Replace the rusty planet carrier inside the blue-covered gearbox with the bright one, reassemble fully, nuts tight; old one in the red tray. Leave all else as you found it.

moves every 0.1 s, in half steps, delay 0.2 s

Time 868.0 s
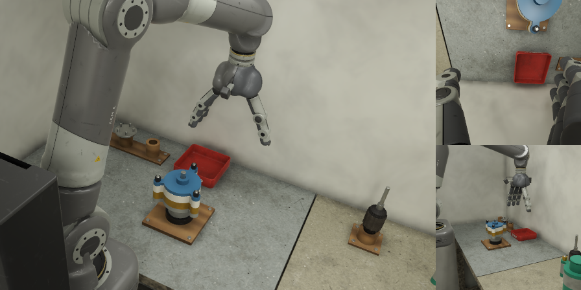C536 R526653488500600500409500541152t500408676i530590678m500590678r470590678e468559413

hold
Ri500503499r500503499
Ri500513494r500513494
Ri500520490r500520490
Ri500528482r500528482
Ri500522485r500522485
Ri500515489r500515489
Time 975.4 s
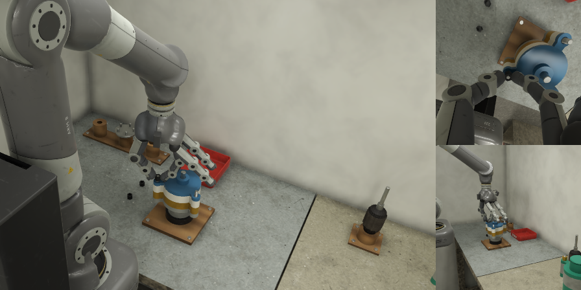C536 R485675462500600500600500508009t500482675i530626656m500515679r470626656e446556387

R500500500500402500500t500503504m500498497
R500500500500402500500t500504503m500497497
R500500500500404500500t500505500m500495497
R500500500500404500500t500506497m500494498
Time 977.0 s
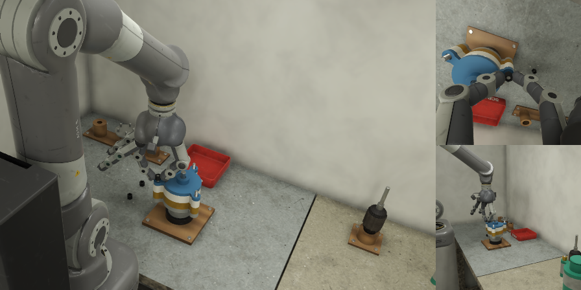C536 R485675462500600500400500506009t500483672i530626656m500516681r470626656e451556385

R500492500500460500500t500510504m500500497
R500486500500486500500t500508504m500498497
R498482500t500506501m500495496
R496482498
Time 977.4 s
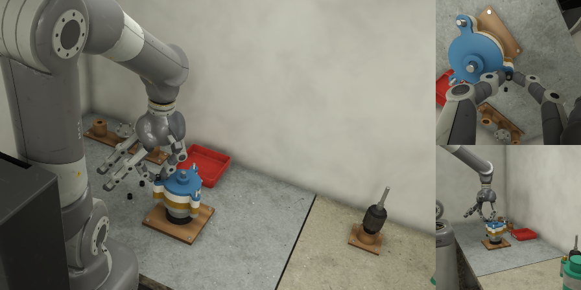C536 R485674462500600500410500457009t500484678i530626656m500517679r470626656e452556384

R498488498t500488496m500499502
Rt500488496m500501503
Rt500491495
R500500500t500500498
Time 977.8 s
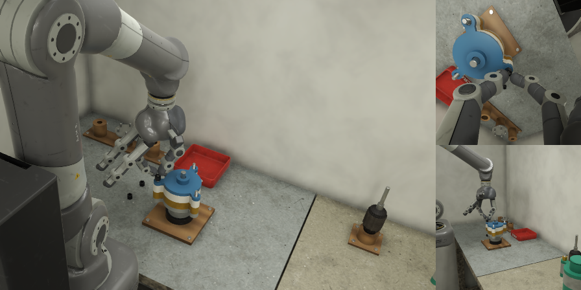C536 R485671462500600500410500456002t500488679i530626656m500513676r470626656e451556382

Rt500501499i500499501m500504500r500499501
Rt500496501m500508500
hold
R500506500
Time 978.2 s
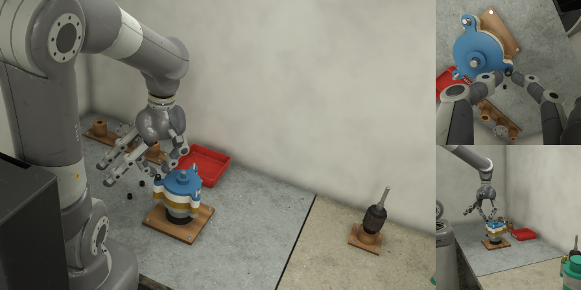C536 R485671462500600500410500456011t500480675i530626656m500515678r470626656e451556382

R500514500t500498500
R500518500
R500518500
R500512500
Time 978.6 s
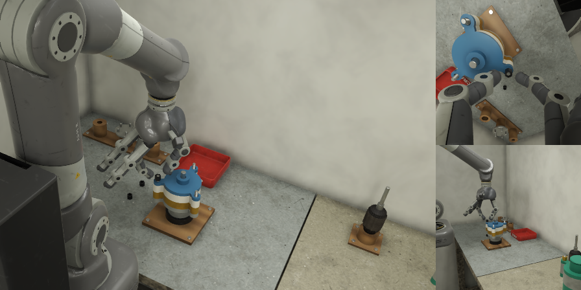C536 R485672462500600500410500456023t500476676i530625657m500522678r470625657e451556383

hold
hold
hold
R500500500500506500500
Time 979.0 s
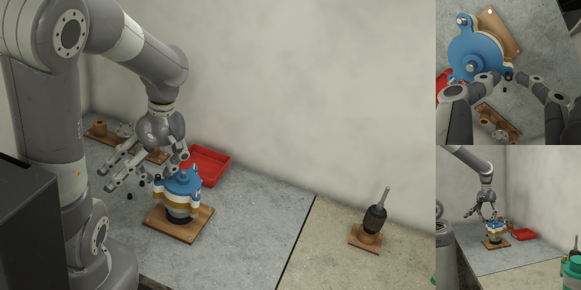C536 R485675462500600500410500456023t500475676i530625657m500522678r470625657e452556384

R500500500500530500500
R500500500500556500500
R500500500500578500500
R500500500500590500500
